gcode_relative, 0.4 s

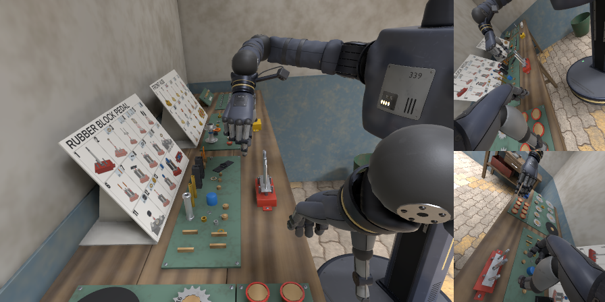R 484 -112 157, 0 0 -100, 52 85 0, 27, tips 15 17 125, 15 74 126, 6 44 74, -10 40 66, -21 39 60. L 496 264 141, 1 0 -100, 11 99 0, 96, tips 15 12 123, 21 -106 124, 4 -106 125, -13 -107 122, -28 -104 102. Base. Camera 708 494 447, -24 -87 -42, -95 30 -7

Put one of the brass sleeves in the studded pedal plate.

T1 G91 G1 X64.5 Y-20.3 Z-19.2 A0.3 B0.0 C-14.7 S10.5
T1 M100 (thumb) 0.9 10.3 -1.9
T1 M100 (index) 2.1 -13.2 -2.8
T1 M100 (middle) 0.0 0.0 -1.1
T1 M100 (little) -0.3 0.0 -1.0
